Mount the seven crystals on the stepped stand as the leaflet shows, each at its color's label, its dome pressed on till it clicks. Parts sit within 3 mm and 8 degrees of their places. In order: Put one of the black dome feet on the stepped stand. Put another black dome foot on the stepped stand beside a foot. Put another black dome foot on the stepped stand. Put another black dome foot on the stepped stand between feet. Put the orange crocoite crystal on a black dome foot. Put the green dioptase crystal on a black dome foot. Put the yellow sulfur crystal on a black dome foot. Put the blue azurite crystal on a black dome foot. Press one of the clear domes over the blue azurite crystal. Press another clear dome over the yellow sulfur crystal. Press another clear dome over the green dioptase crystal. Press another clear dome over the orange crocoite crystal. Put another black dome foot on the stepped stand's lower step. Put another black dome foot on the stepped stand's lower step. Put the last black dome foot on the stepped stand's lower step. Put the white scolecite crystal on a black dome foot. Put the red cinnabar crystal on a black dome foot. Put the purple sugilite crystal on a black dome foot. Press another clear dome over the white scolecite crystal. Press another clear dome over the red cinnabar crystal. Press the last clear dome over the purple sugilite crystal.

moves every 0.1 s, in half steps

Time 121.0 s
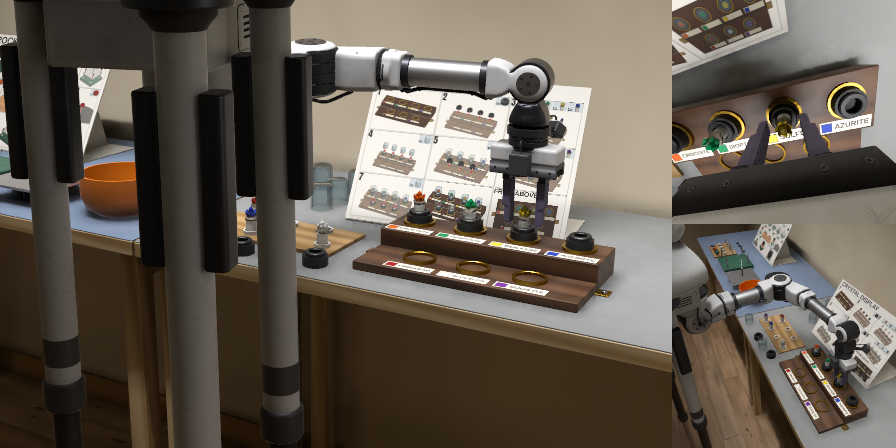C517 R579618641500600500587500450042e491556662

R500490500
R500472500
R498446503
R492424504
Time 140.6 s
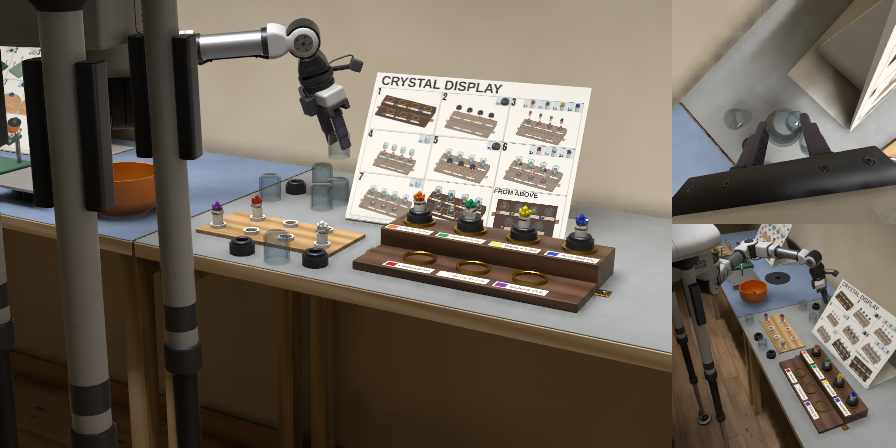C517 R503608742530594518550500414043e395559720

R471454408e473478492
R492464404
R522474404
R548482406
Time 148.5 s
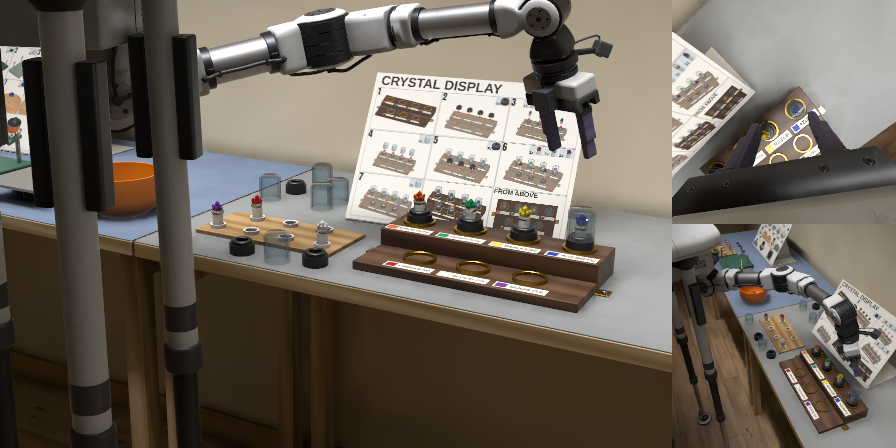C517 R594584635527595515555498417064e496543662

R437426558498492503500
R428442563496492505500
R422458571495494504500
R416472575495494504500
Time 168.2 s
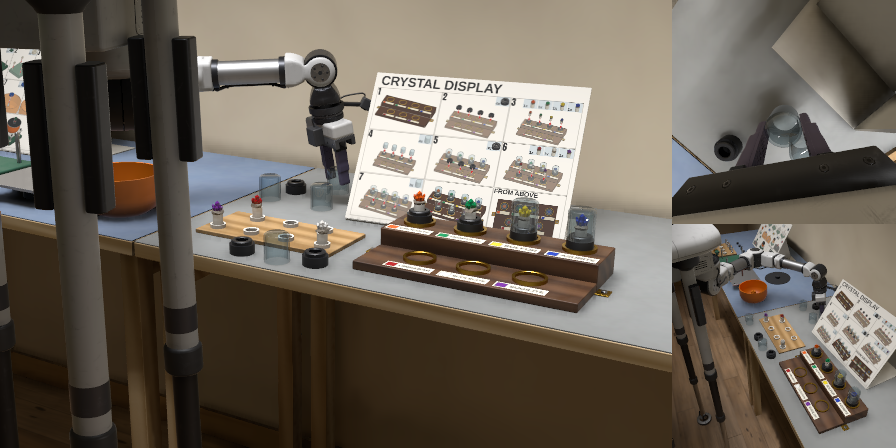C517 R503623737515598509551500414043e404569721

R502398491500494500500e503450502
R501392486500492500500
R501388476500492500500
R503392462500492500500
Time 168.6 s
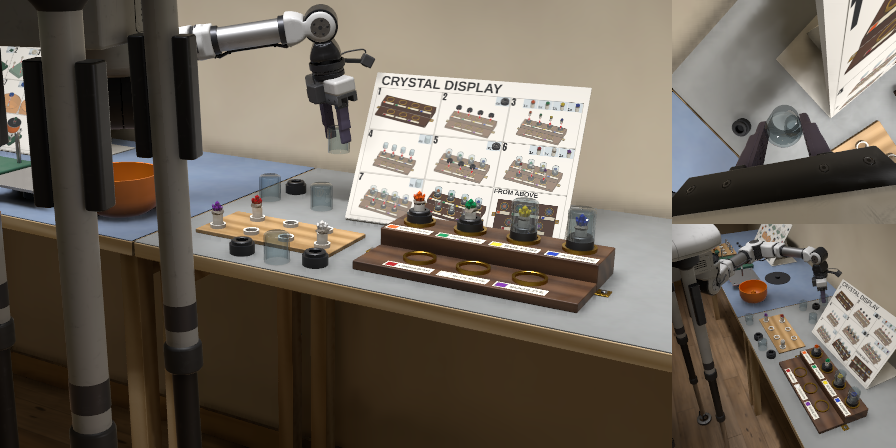C517 R503601734515598510556500417043e406557721

R506410439500492500500
R510434417499492502500e517466498
R517470400499492502500
R528496393500492500500
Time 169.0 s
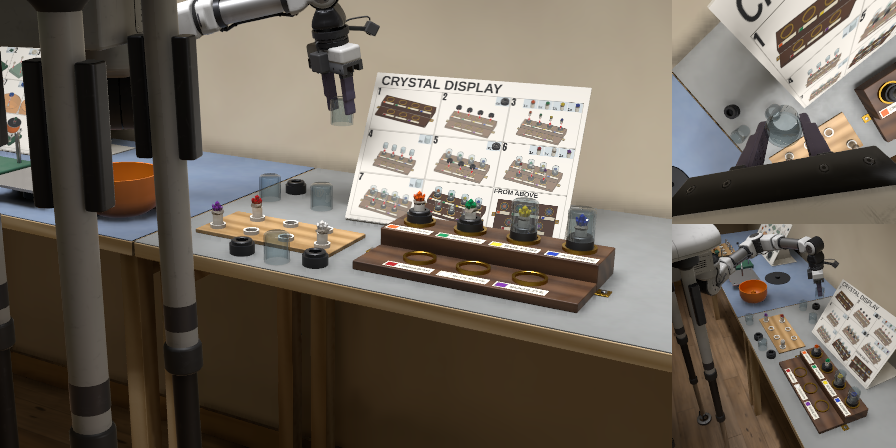C517 R505586718514598511561500420043e410549721

R542510394498492499500
R553514400498492499500
R564514405499492502500
R571512408500492500500
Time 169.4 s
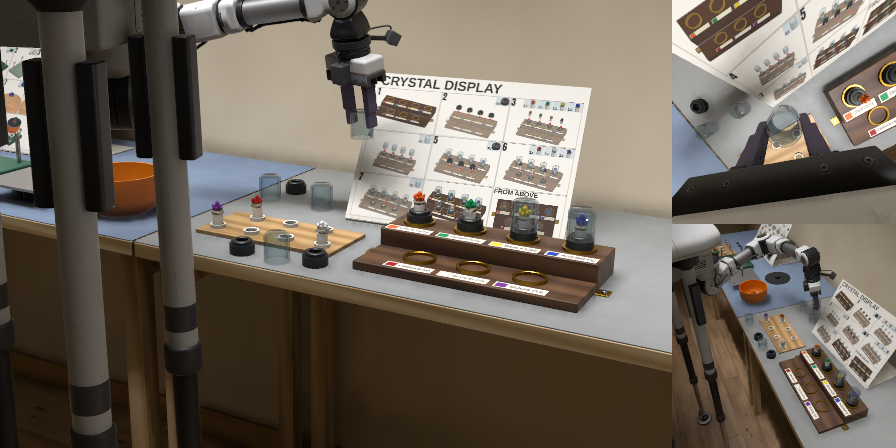C517 R514588699513598511565500424043e424546720

R576510412498492499500
R578510416498492499500e603498472
R581510418498492499500e602502467
R583512420501492498500
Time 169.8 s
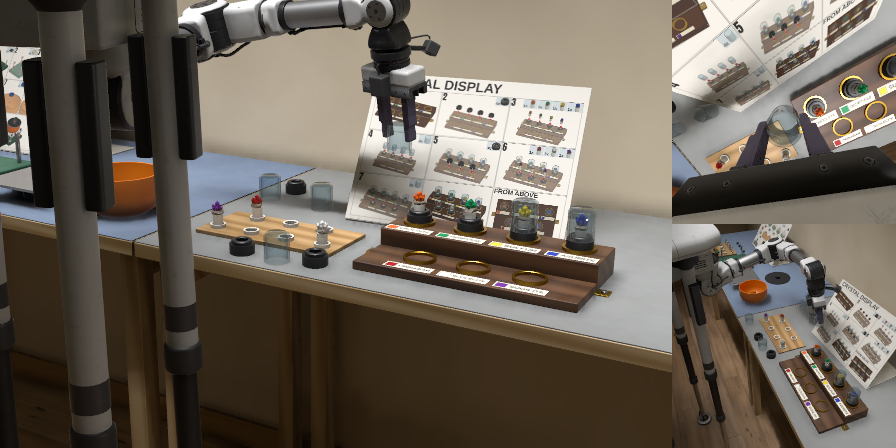C517 R532591679512599512570500428043e446545714

R584510421501490498500
R583510422498490499500
R580512427498492499500
R573516432498494499500
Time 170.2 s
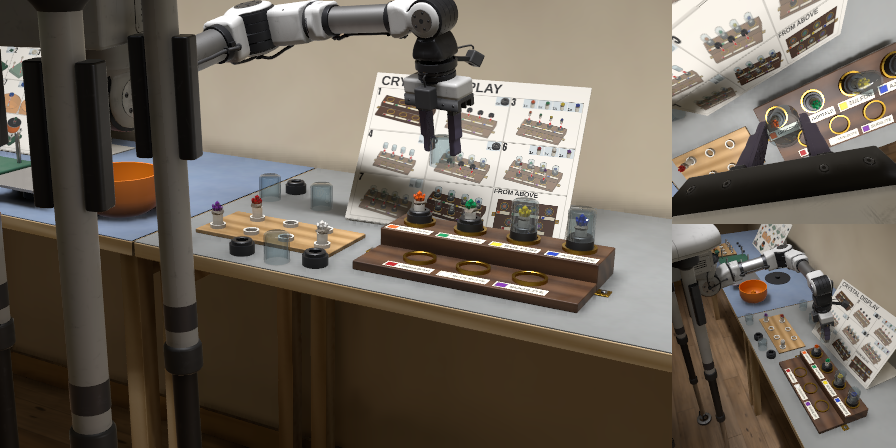C517 R549593663511599513575500433043e466544702

R559522444501494498500
R544528458501494498500
R524530478
R508526493
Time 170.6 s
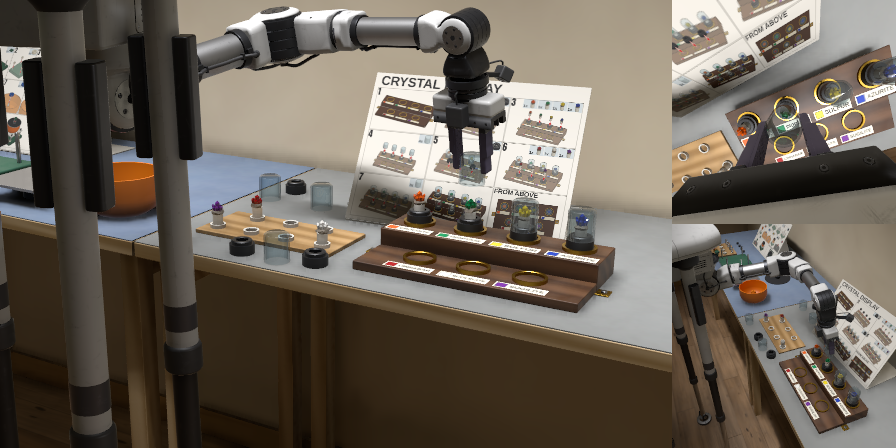C517 R559599653511598514577500436043e477547694

R500518500
R499510502
hold
hold
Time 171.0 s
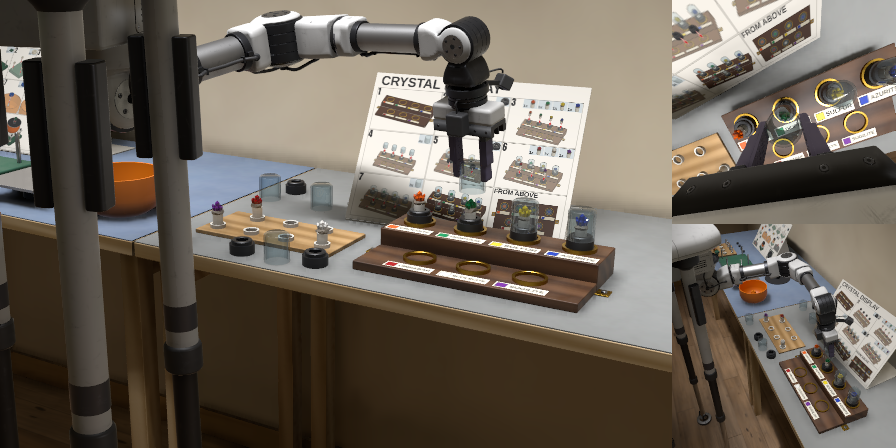C517 R559602653511598514577500436043e477548694

R500500500
hold
R500504500
R499522502
R499542502
R499550502
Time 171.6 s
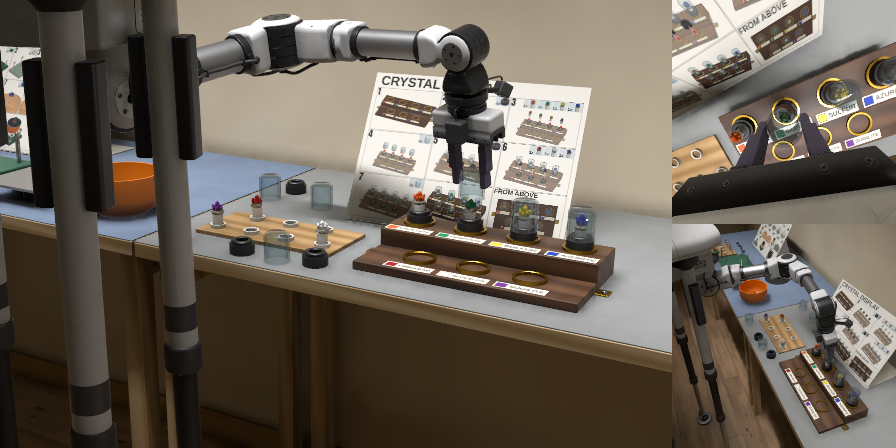C517 R559606654511598514577500436043e477550695

R500544500
R500534500
R500526500e500524503
R500524500e502520501
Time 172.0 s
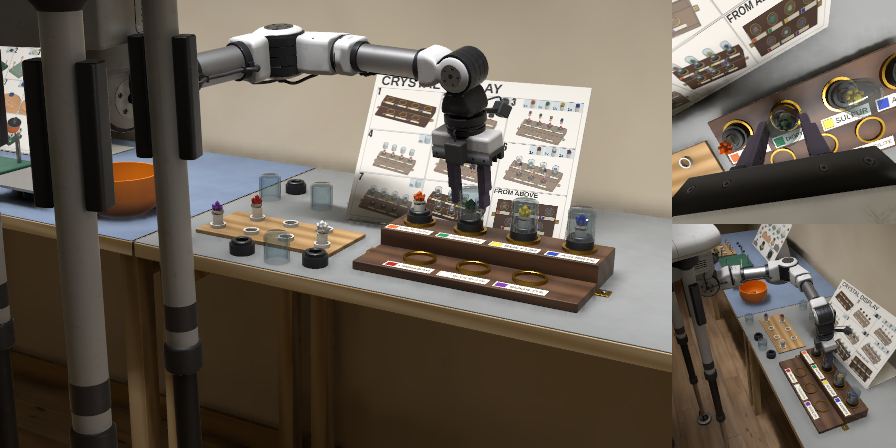C517 R559613654511598514577500436043e477554695

R500524500
R502526501
R500532503
R502534504
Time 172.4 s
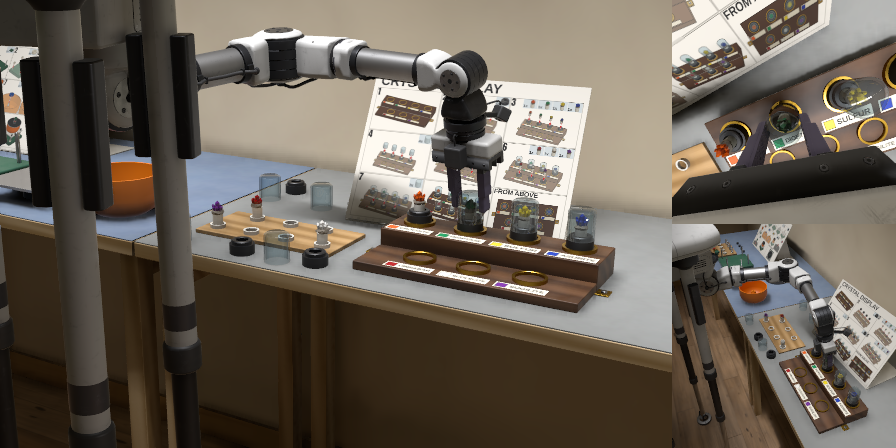C517 R559615654512598514577500436043e477555695

R500532503
R500522503
R499510502
R499500502
R500492500
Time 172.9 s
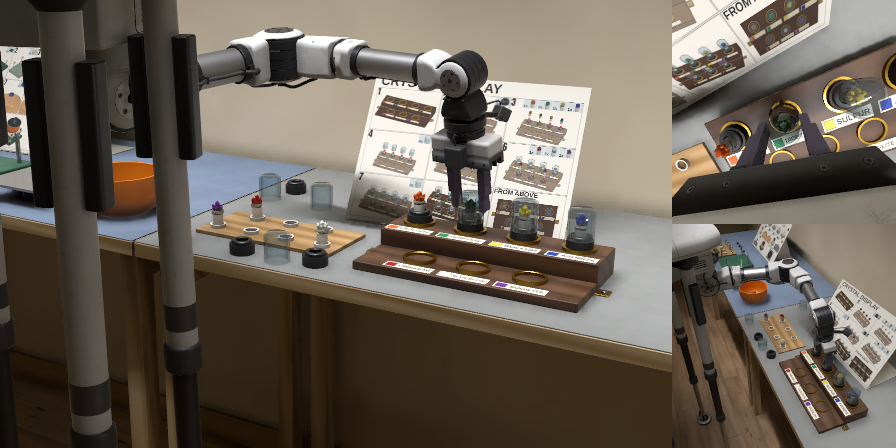C517 R559615654512598514577500436043e477555695

R500490500
hold
hold
hold
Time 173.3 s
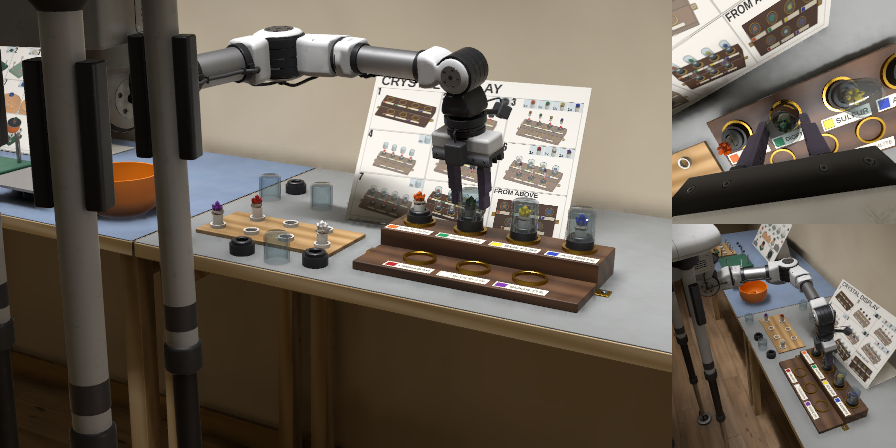C517 R559614654511598514577500436043e477554695

R500506500
R500512500
hold
hold
R499504502499500502521
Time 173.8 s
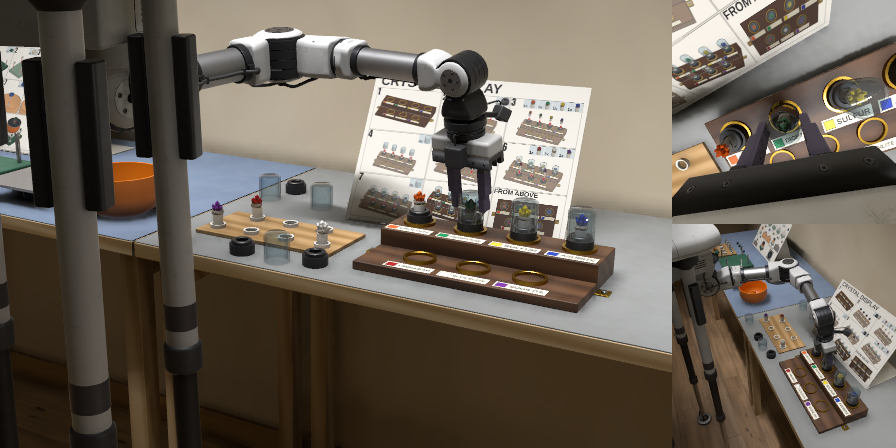C517 R559615654511598514577500436043e477555695

hold
hold
R500504500500500500500
hold
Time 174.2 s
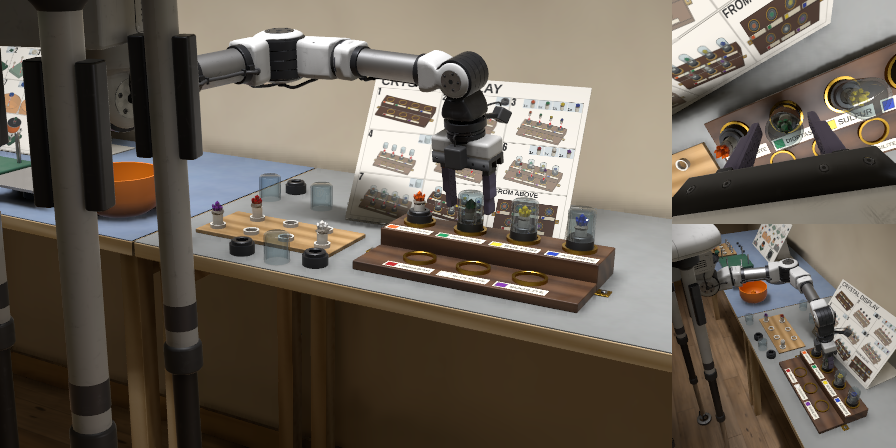C517 R558616654511599513577500436064e477555695

hold
R498496499
R498480499
R499458502
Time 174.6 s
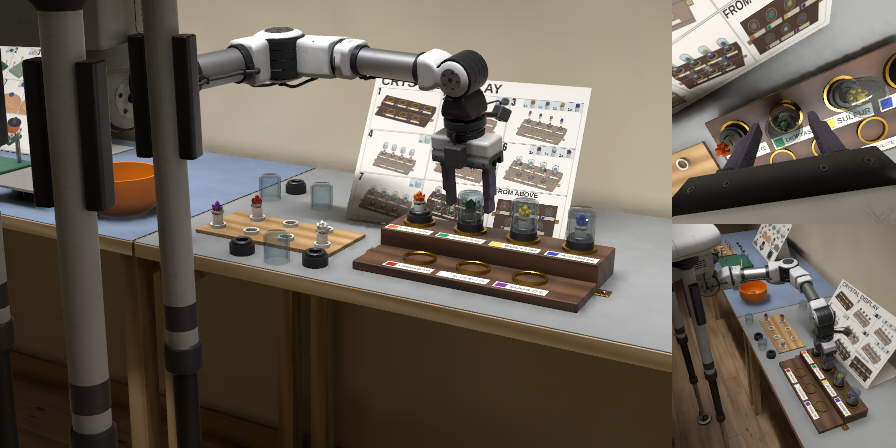C517 R558614654511598513577500436064e477555695

R496434505500498500500
R490416510499498502500
R479406524496498502500
R466408542496496502500
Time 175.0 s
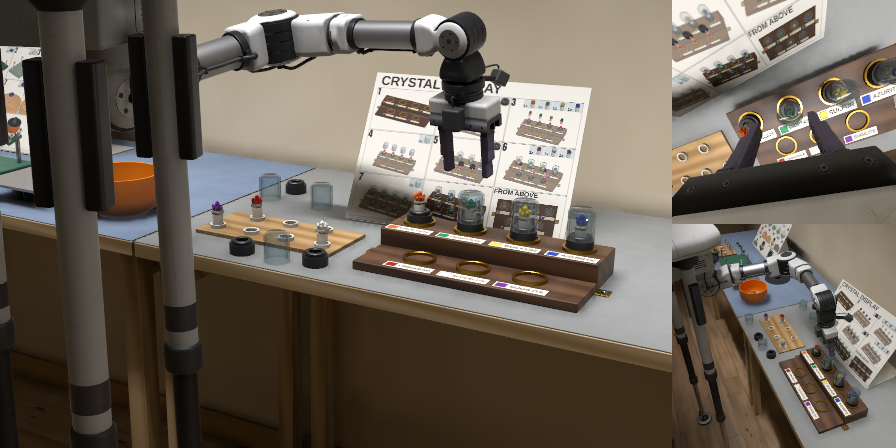C517 R557600655511599513577500437064e474546696

R450430563496496502500
R438456576498496503500
R431484586498496503500
R430504587498496503500e416518555
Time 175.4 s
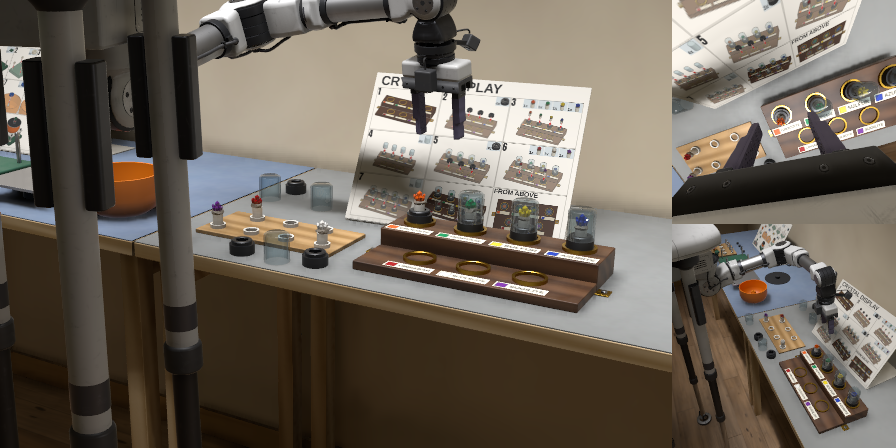C517 R546587669509599511579499439064e460542706

R428520589496496502500e414524551
R428528589498496503500e411524546
R426530585498496503500
R425528584498496503500
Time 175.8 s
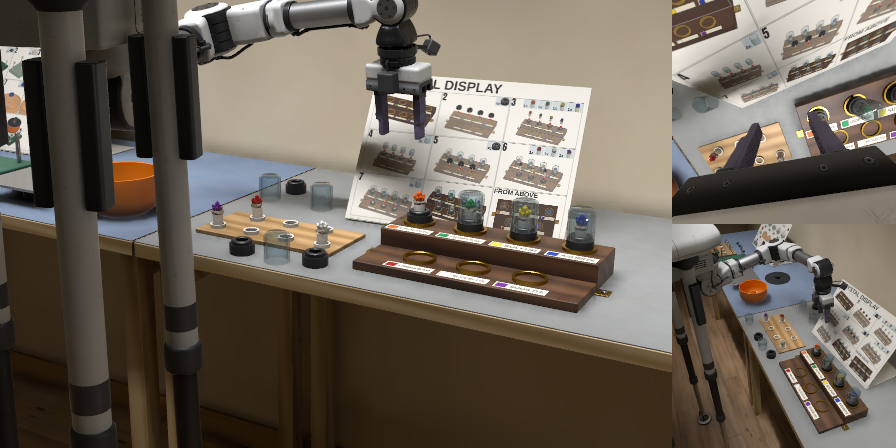C517 R529592689507599508581499441064e442547716

R423528582498496503500
R422528581498496503500
R421528578496496502500
R420528577495496504500
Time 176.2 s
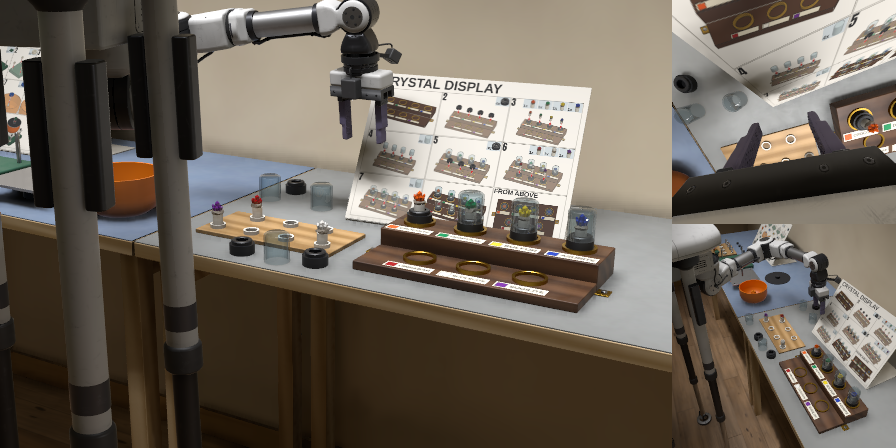C517 R513598706506600506583499444064e422552721

R416528575496496505500
R415530574498496503500
R413528572498496503500
R412528571498496503500e419524492
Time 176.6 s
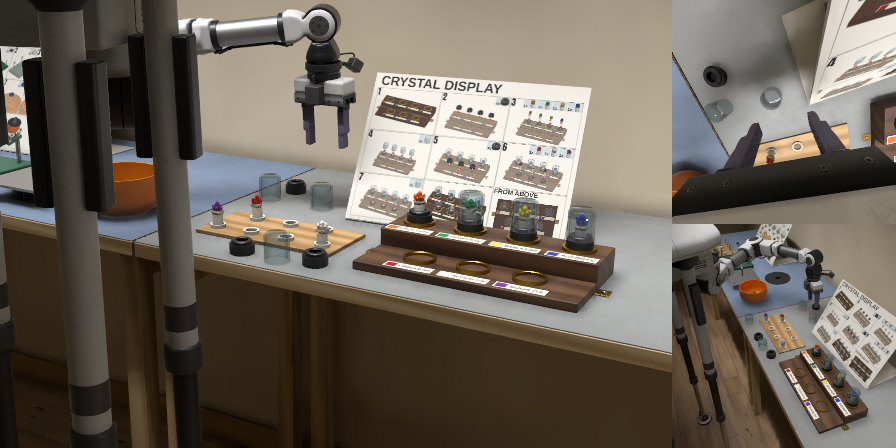C517 R497603720504600504584499446064e403556721

R411528568498496503500e424524488
R412528567498496503500e426518485
R416528565498496503500e435516484
R423528560498496503500e445514484
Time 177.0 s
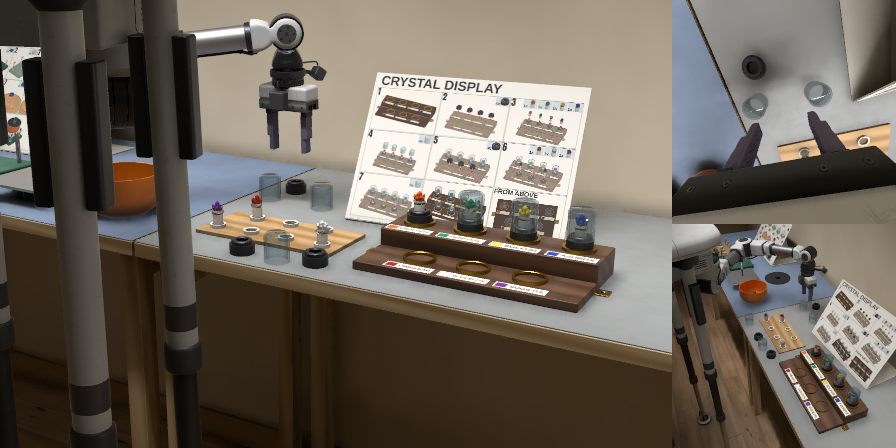C517 R479609734502600501586499448064e388560718

R438534549498496503500e460518487
R456538535
R476534519
R492528507
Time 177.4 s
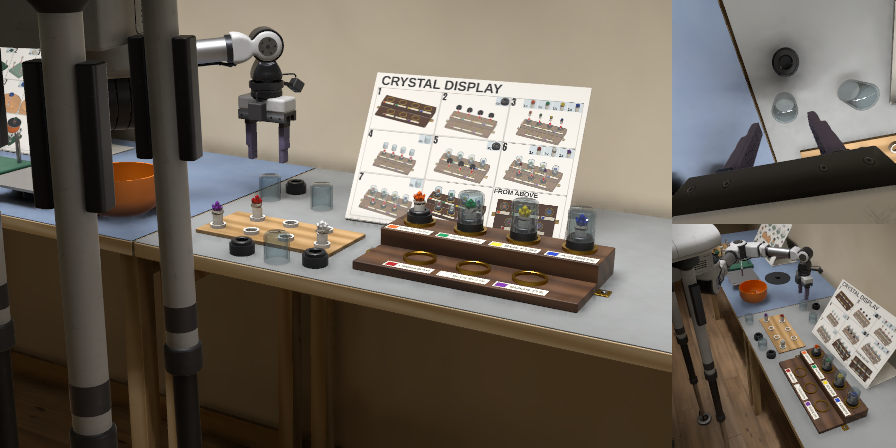C517 R467616743500600500587500450064e381564716

R500518500500498500500
R501510498
R500504500
hold
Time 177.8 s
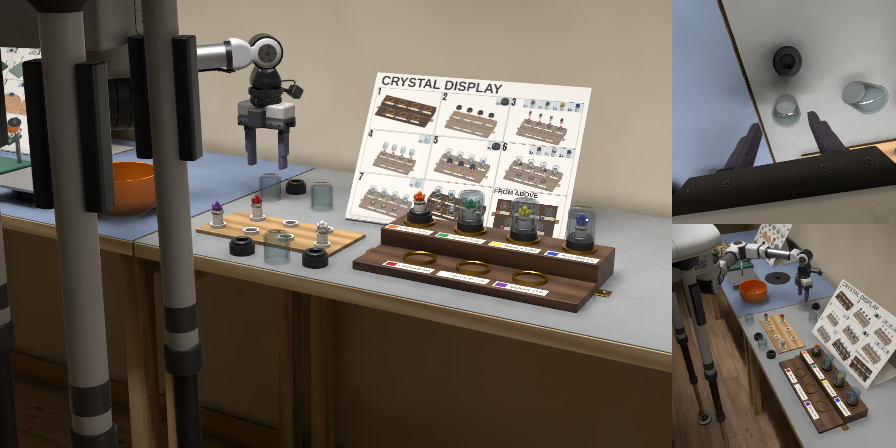C517 R466620744500600500587500451064e381565716

hold
hold
R504520498
R505540496
R504550498
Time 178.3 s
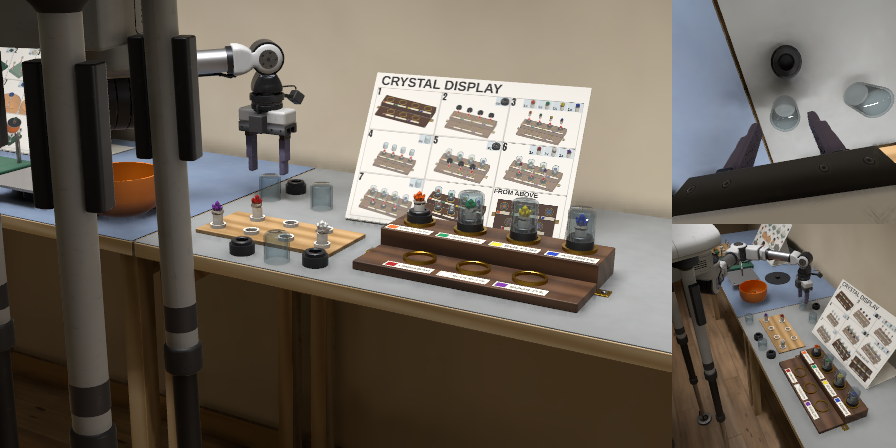C517 R467624743500600500587500451064e381567716

R503542500
R500530500
R500518500
R500510500
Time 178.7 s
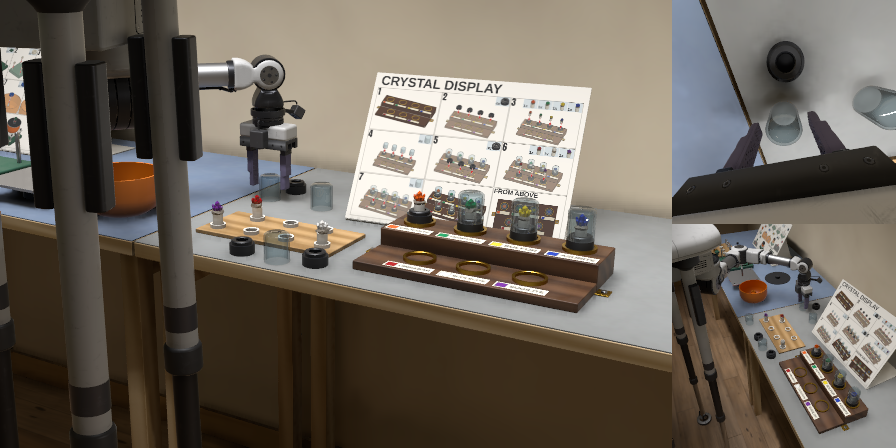C517 R467630743500600500587500451064e381570716

hold
hold
hold
R500500500500500500472
hold
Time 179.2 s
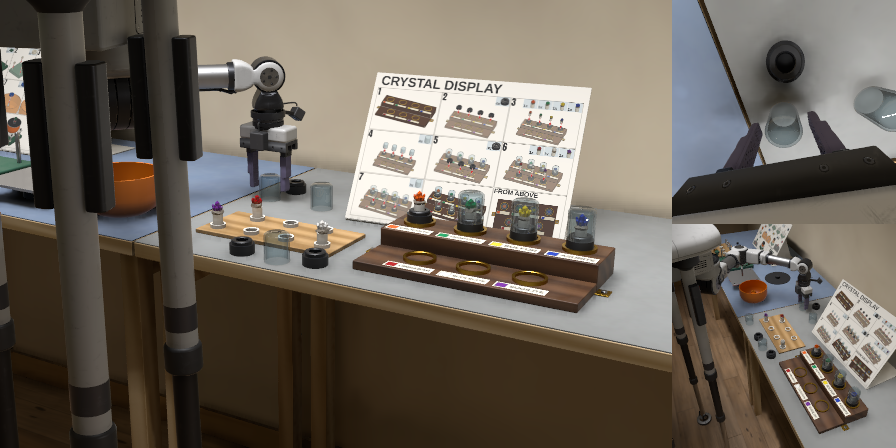C517 R467631743500600500587500451063e381571716

hold
hold
hold
hold
R500488500
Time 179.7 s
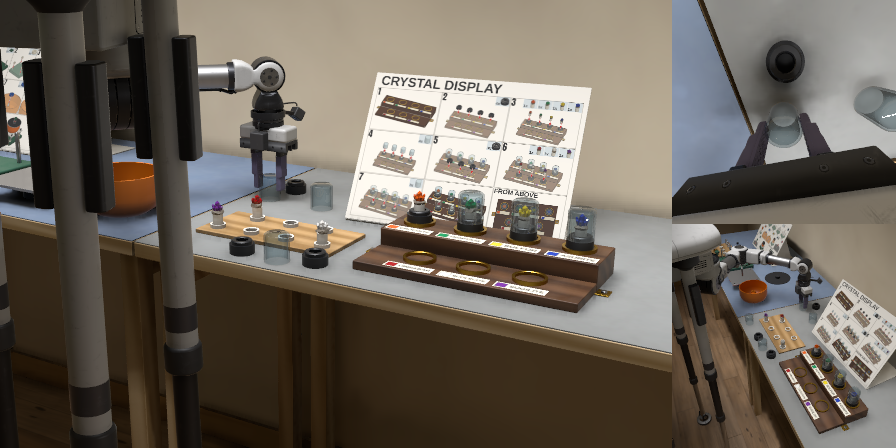C517 R467631743500600500587500451043e381571716

R500470500500500500490
R507450490
R523438472
R543438452e533478512
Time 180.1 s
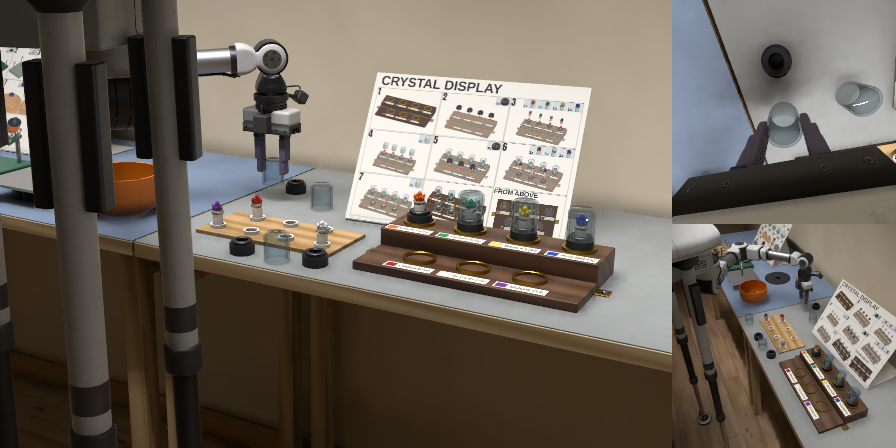C517 R470620739500600500587500451043e382566716

R562448434
R572462421
R574470418
R575474416
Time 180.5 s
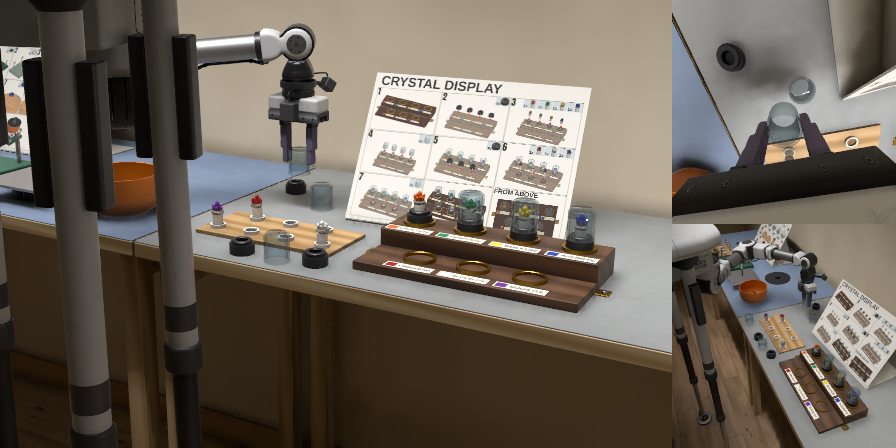C517 R485612723500600500587500451043e394562720

R575476416
R575476416
R575476416
R576476415
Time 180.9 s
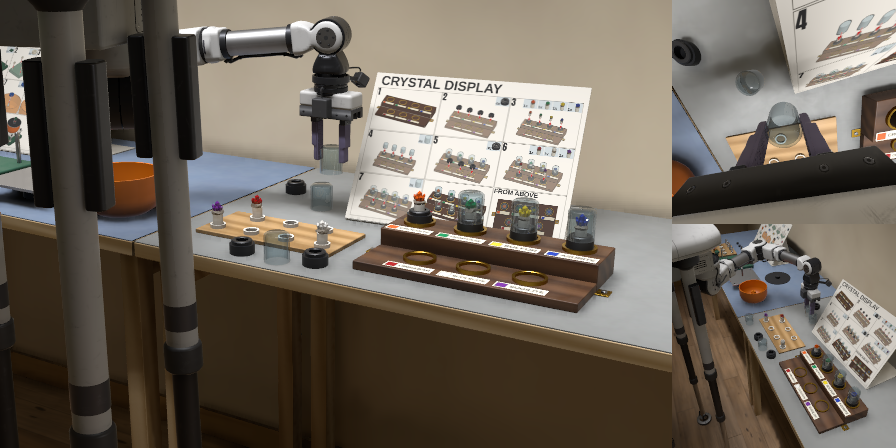C517 R501607706500600500587500451043e411558722

R576476415
R575474416
R575474416e596486485
R575474416e598490479
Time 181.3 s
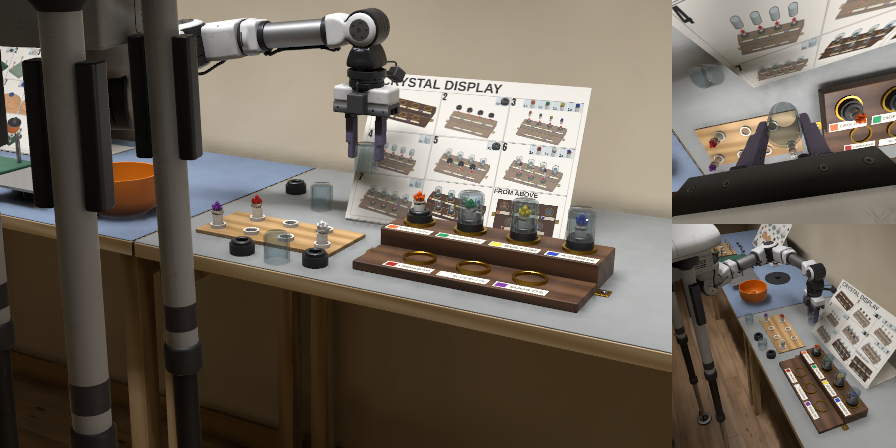C517 R517602688500600500587500451043e431554720

R575476416
R574476418
R570480423
R562488431
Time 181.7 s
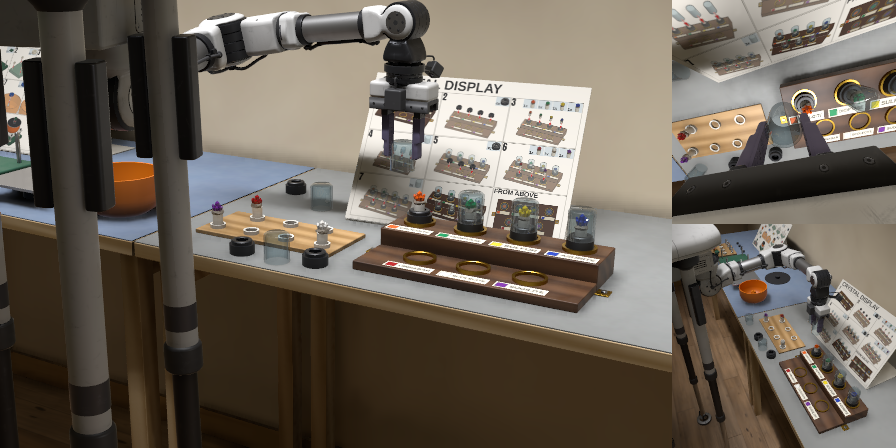C517 R532597671500600500587501451043e451551713

R549502444
R532516464
R515524484
R502522497
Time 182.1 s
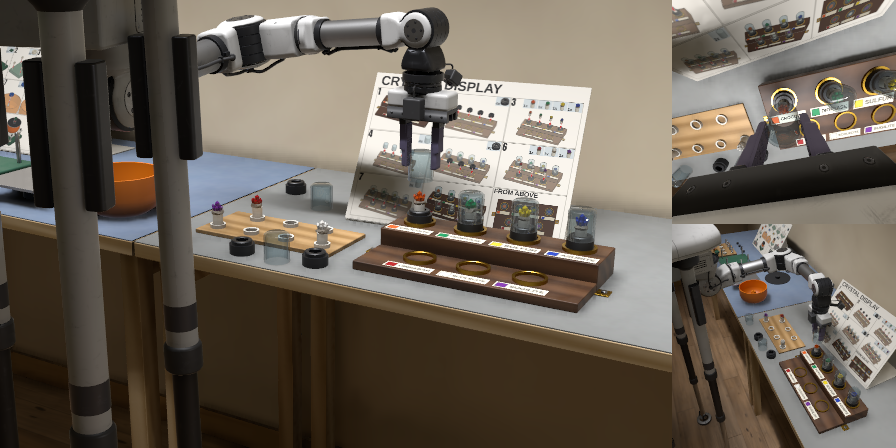C517 R538600665500600500587500451043e460551708

R499514502
hold
R500502500
hold
hold
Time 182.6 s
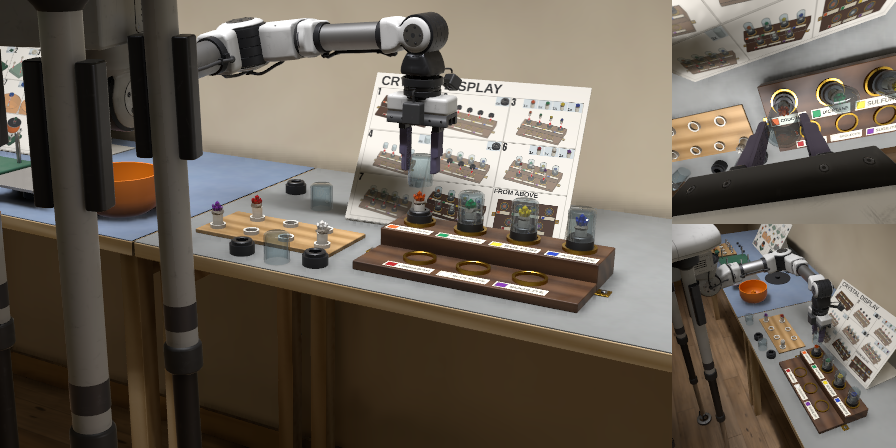C517 R538602665500600500587500451043e460552708

R500522500
R501544498
R500552500
R500544500
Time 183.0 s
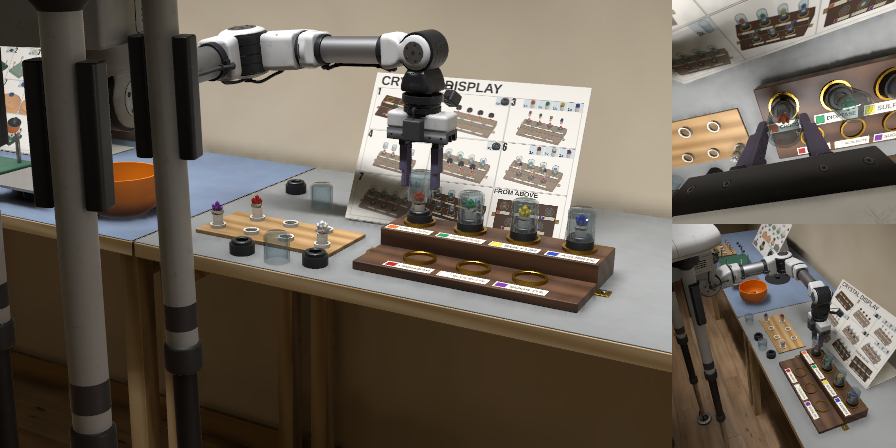C517 R538609665500600500587500451043e460555709

R500534500
R500526500
R500524500
R500524500
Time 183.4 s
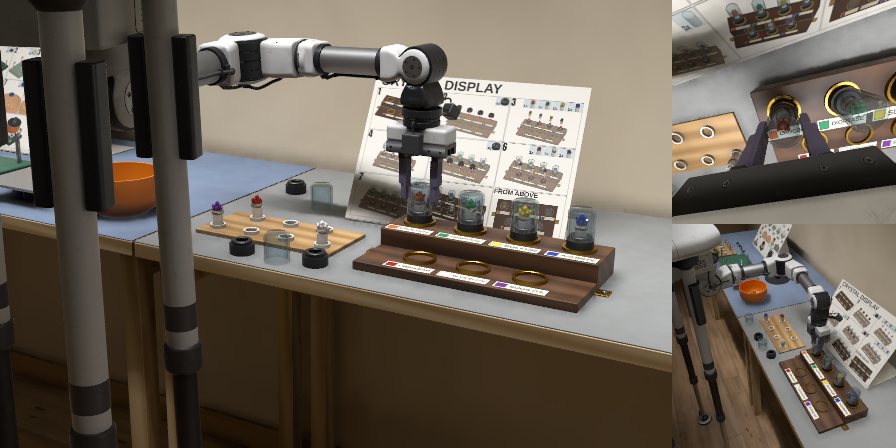C517 R538615665500600500587500451043e459558709

R500528500
R500536500
R502538501
R502534501
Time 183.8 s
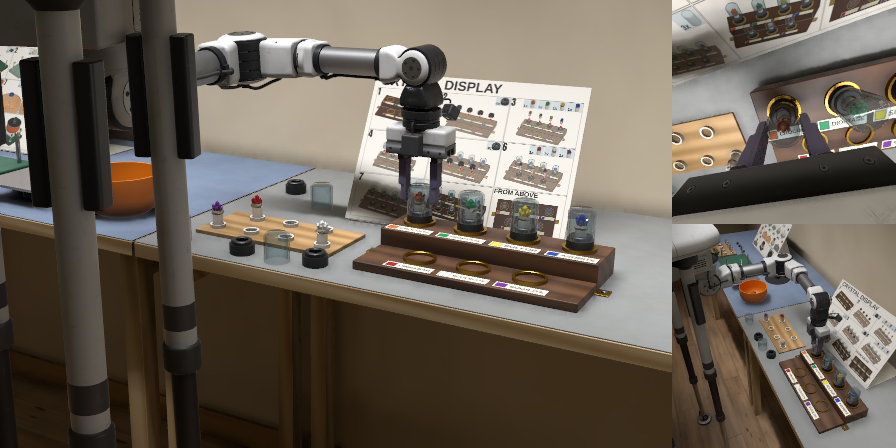C517 R538615665500600501587500451043e460559709

R502522501
R502510501
R500502500
R500494500
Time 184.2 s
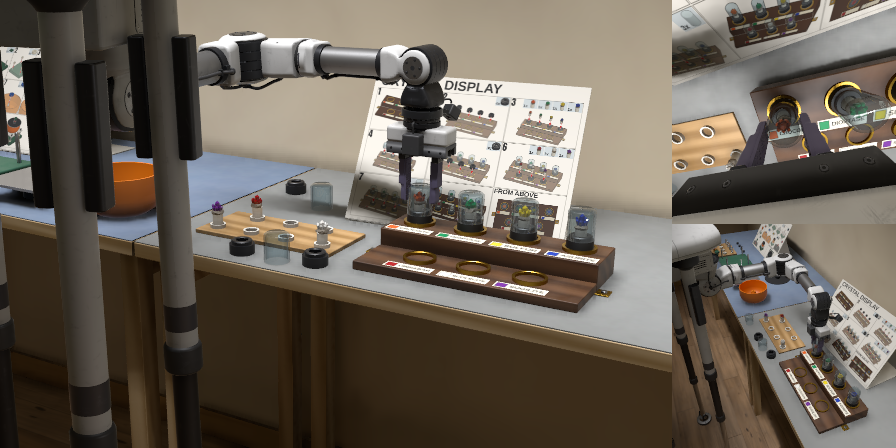C517 R538615665500600500587500451043e460558709

R500492500
hold
R500496500
hold
hold
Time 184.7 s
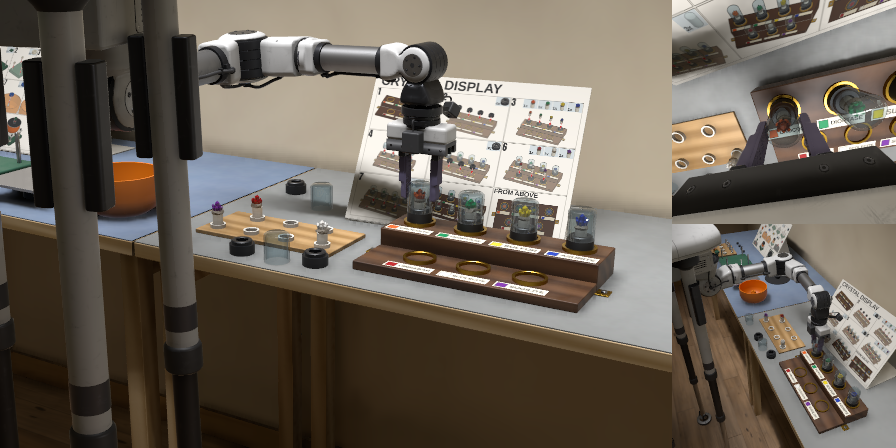C517 R538614665500600500587500451043e459558709

hold
R500506500
R500512500
R500510500
hold
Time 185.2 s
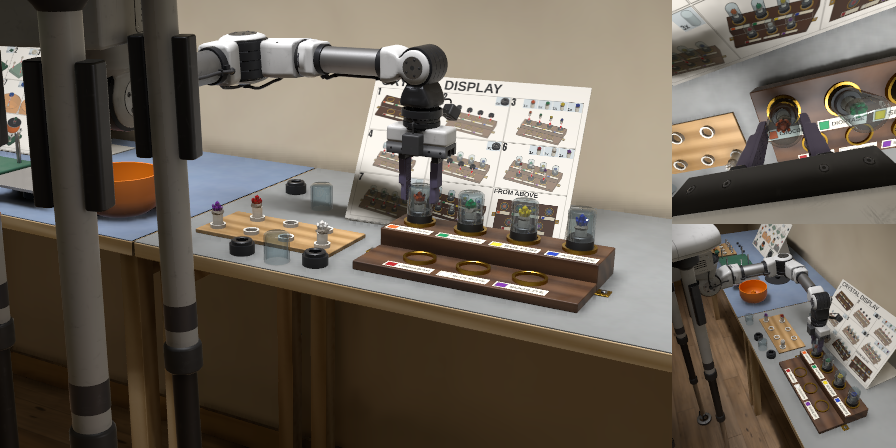C517 R538615665500600500587500451043e460558709

hold
R500504500500500500521
hold
hold
hold
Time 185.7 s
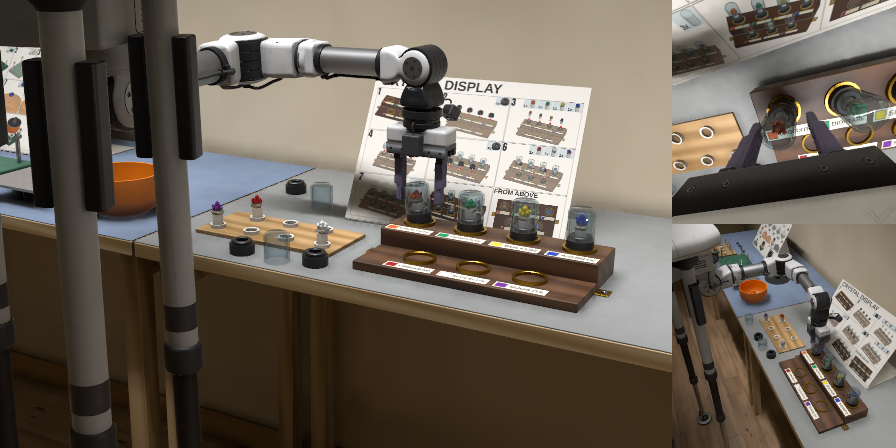C517 R538615665500600500587500451064e460558709

hold
hold
R500490500
R500472500
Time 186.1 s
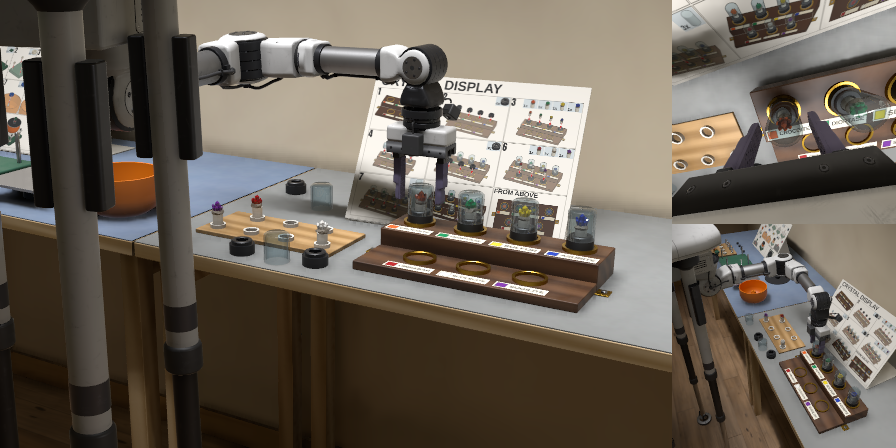C517 R538614665500600500587500451064e460558709

R498446503
R492424507
R482416517e484464505
R466420532e464468515
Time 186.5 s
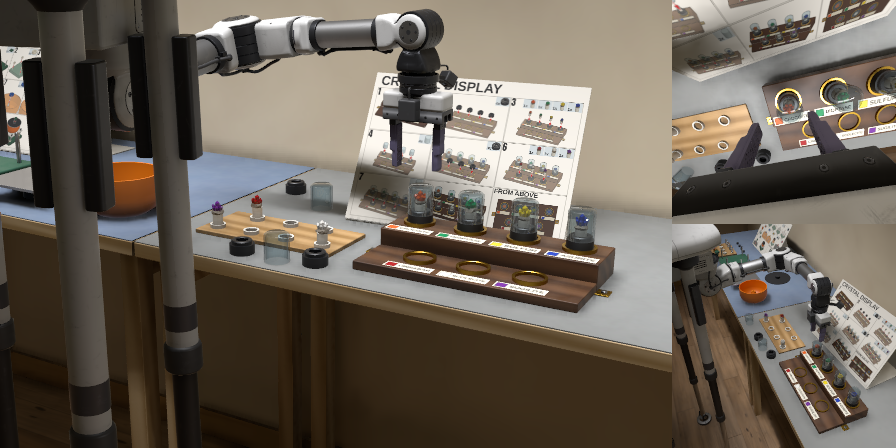C517 R536601666500600500587500451064e458551709

R450444550e444478525
R436476565e425496534
R432504574
R432520577
